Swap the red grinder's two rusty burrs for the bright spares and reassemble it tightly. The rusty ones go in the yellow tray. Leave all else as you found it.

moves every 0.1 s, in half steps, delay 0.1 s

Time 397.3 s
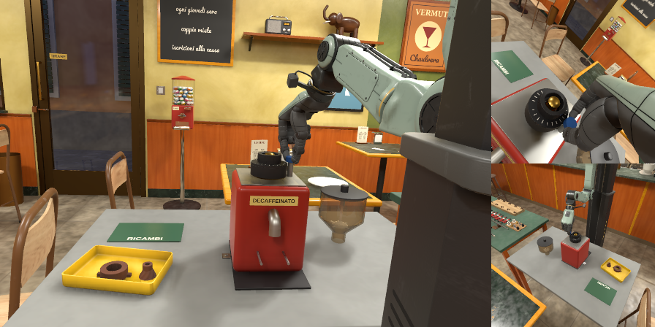C512 R535537451500600500475500597008t519537648i521576650m508553580r487549571e570505344

R502500499500560500500t501511497m500500497r500501497
R500498500500562500500
R500498500500564500500m500501497
R502500499500566500500t502511497r499502498
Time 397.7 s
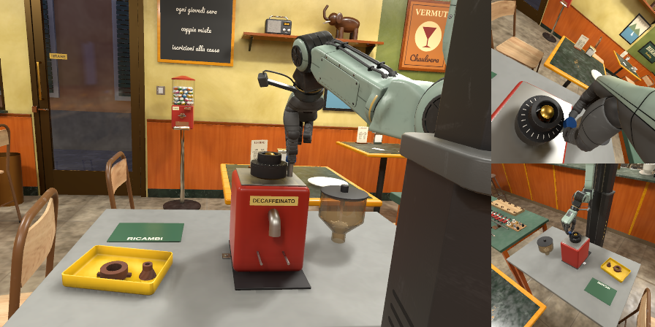C512 R535537451500600500516500599008t519537648i521576650m508553577r487550569e570505345

R502500499499570498500
R500498500499558498500t501506499i500494499r500501500
R500498500500528500500t499501500i500499500m500499501r501499501
R502498499498506501500t499500500i500501500r501498501
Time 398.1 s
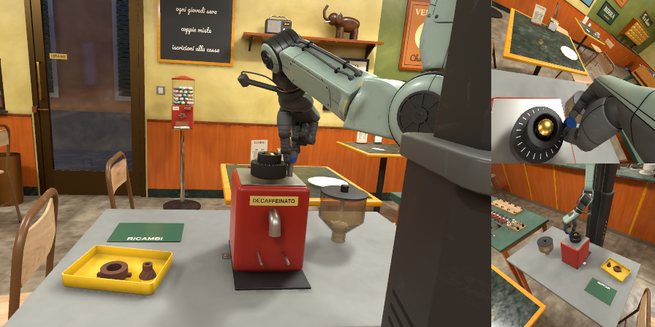C512 R534537451500600501557499582009t519536648i521576650m508554576r486552568e565504353

Rt500499500
R502500499500484500500i500501500
R501500502500456500500t500499500i500501500
R500500500500436500500t500498500i500502500
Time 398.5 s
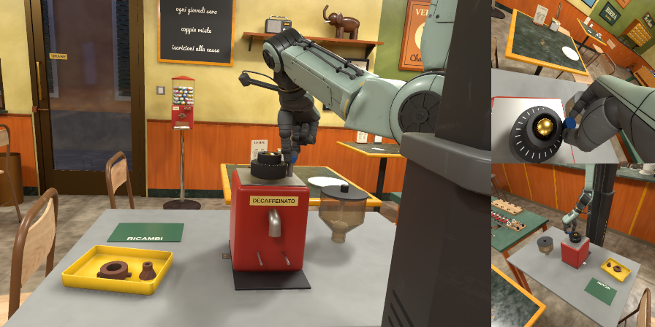C512 R535537451500600500544500590011t519535648i521578650m508553576r487550568e567505351

R500500500500432500500
R502500499501436502500t500498500m500500501r500500501
R500500500503438501500t500498500i499501500m500499506r500499506
R500500500503438501500t500498500i499502500m500499508
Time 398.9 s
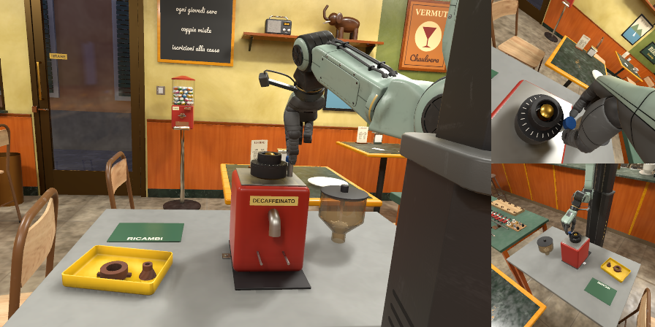C512 R535537451500600500496500600014t519533648i521580650m508553578r487550570e570505345

R500500500501438502500m500499509r500499507
R500498500500440500500t501500500i499500500m500501508r500499507
R500498500500440500500t501504500i500496500
R500500500500438500500i501492500m500501503
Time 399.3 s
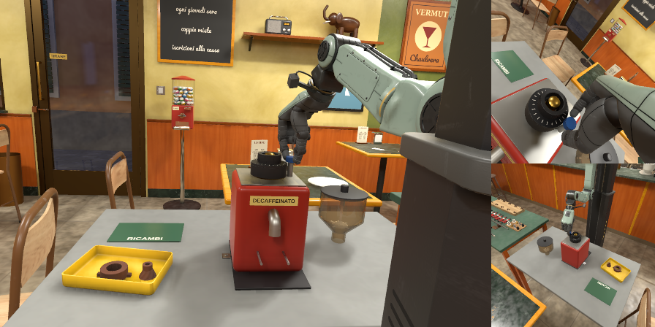C512 R535537451500600500451500587015t519532648i520581650m508552589r487548579e570505346

R501500502500438500500t500504500i501495500
R501500502501458502500t500503500i501495500
R502500499498484501500t500499500i500499500
Rt500504499i500495499m500500499r500500499
